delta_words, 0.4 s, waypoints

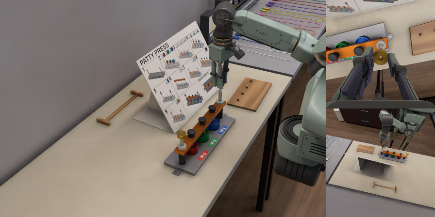R 177 717 1214, 0 100 0, 70 0 71, 28. Base. Camera 1756, -2 56 83, 100 4 0

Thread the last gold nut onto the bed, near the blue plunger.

R right 1 down 18 near 1 tipaway 0 close 4
